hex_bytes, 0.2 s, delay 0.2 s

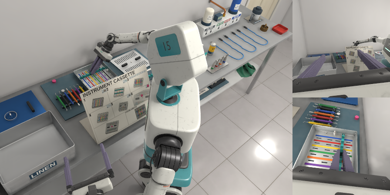R -226 1199 1305, -48 78 -40, -64 0 77, 11. L -134 896 516, -34 7 94, 91 -22 34, 128. Base. Camera 2093, 8 73 68, 99 -11 0

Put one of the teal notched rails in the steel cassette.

800800800800800800CB5800800800800800800000800800800
